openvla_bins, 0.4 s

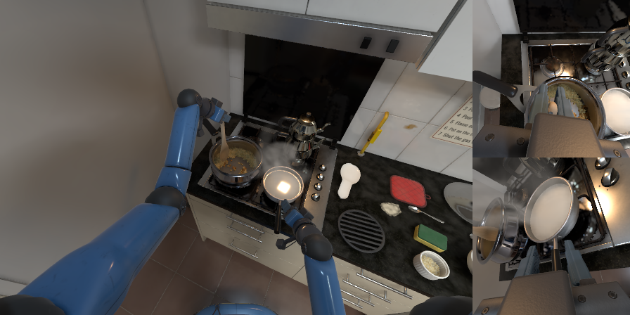R 197 185 773, -8 -26 96, 76 61 22, 42. L -45 -162 848, 45 5 89, 77 49 -41, 14. Base. Head 0 50. Camera 911, 0 -64 -77

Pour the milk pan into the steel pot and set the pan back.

128 128 128 128 128 128 115 122 148 111 128 128 128 1 128 128 128 128 128
